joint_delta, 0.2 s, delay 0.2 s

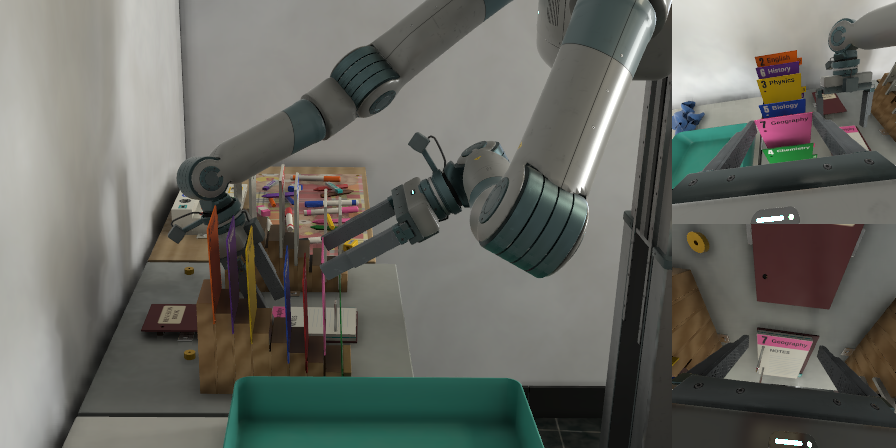R joints 50 -7 -58 31 55 -94 35, 562 6 37, -44 2 -90, -4 -100 0, 128. L joints 33 46 -96 136 -31 -91 94, 467 191 210, 86 -1 -51, -1 -100 0, 104. Torso joints 901. Base. Camera 477 1567 760, -1 -94 -34, -100 1 1

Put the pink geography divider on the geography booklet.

R464589507799486411649500 L512503507537515473479492 T501
